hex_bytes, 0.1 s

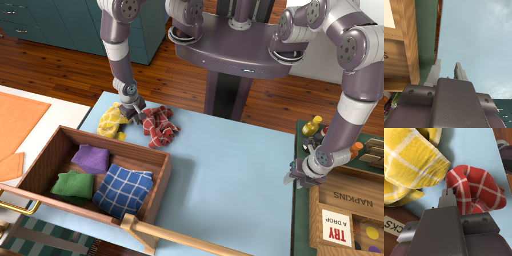R -224 823 572, 0 100 1, 68 -1 74, 2. L 362 779 286, -9 100 2, -96 -10 27, 36. Base. Camera 1657, 1 84 55, 100 -1 0

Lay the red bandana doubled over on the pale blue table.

7D07F87108158037FCFF88008008008008008009ED800800800
